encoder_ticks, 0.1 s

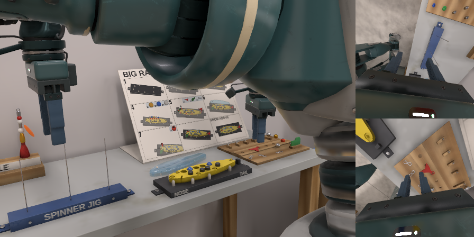R joints 56 58 -69 110 -109 88 -17, 413 -265 65, 0 1 -100, 92 -40 0, 23. L joints 120 81 -116 132 -84 89 -40, 323 316 201, 0 0 -100, 100 0 0, 63. Torso joints 429. Base. Camera -233 405 341, 83 -51 -23, -52 -85 -3
2682,2708,1267,3305,807,3046,1853,23,3409,2966,730,3544,1088,3066,1593,63,429,0,0,2048

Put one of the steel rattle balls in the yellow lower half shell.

2672,2773,1277,3267,830,3015,1737,23,3409,2965,730,3544,1088,3066,1593,63,428,0,0,2048
